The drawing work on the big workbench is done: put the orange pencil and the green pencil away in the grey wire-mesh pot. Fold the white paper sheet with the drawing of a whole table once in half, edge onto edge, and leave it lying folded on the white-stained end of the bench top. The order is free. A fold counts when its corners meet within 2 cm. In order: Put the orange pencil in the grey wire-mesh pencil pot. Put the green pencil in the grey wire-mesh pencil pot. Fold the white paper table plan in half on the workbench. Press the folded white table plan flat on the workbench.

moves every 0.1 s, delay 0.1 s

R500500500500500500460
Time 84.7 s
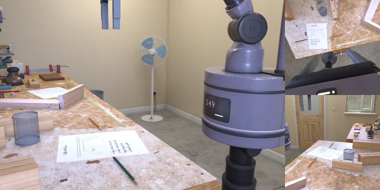C513 R469497512500600500456500590110e549425516

R498505501500503500460
R495513504500507500460
R491522507500511500460
R488529508500515500460
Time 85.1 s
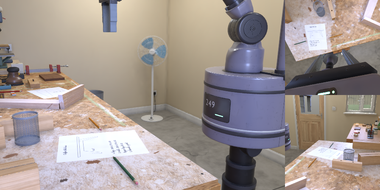C513 R467503514500600500465500594059e546427517

R487533509500518500473
R487534510500519501500
R487535510500519501500
R487535510500518501500
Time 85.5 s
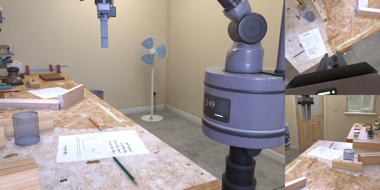C513 R462518518501600500493500600032e539433519

R486535509500518501500
R487535509500519501500
R488535509500519501500
R488535509500518501500
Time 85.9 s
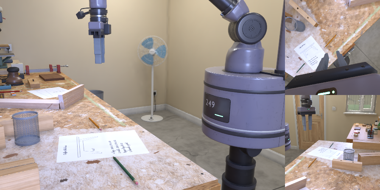C513 R456534522500600500521500598032e532441520

R487535509500518501500
R488535509500519501500
R489536509500519500500
R489536508500518501500
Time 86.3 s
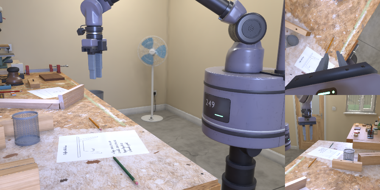C513 R451549526501600500548500588032e524451523

R489537507501518501500
R490537506501519501500
R491537506500519501500
R492537506500519501500
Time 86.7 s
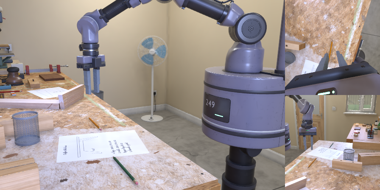C513 R447566529501600500571499571032e518463524

R492537506500518501500
R494537504500518501500
R496532503500516501500
R497525501500512501500
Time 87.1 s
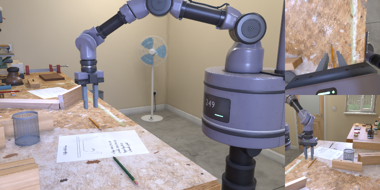C513 R445581531501600500587499550032e514476525

R499515500500507501500
R499506500
hold
hold
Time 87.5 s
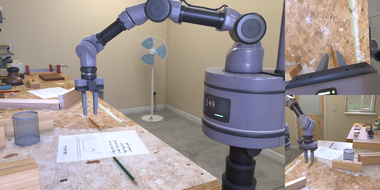C513 R444585531500600500590500544032e514479526

R500501500
R502505497
R504510495
R503511496
R501510499500501500500
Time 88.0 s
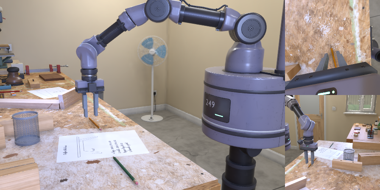C513 R445588530500600500590500544032e513480525

R500509500
R500508500500500500468
R500505500
hold
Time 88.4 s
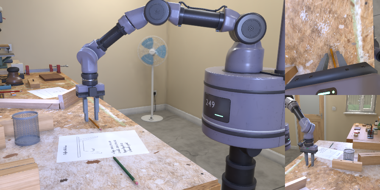C513 R445592529500600500590500544032e513482525

R500501500
hold
hold
hold
